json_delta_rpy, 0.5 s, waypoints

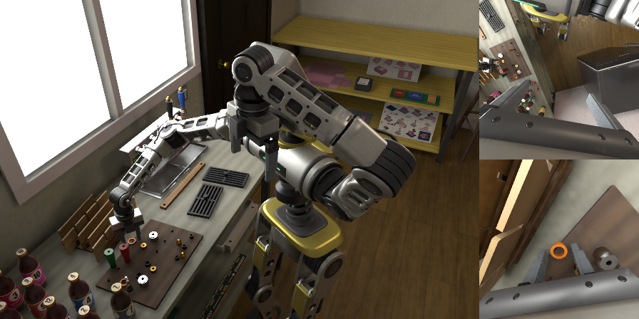R 450 -395 27, 1 1 -100, -100 9 0, 45. L 280 136 643, 0 0 -100, 0 100 0, 110. Base. Camera 665 661 1124, -45 -67 -59, -82 57 -1

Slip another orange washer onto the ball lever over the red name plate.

{"right": {"position": {"x": -0.1, "y": -0.5, "z": -1.9}, "rotation": {"roll": -0.1, "pitch": 0.0, "yaw": 0.0}, "grip": 0.04}, "left": {"position": {"x": 0.0, "y": 0.1, "z": 0.0}}}
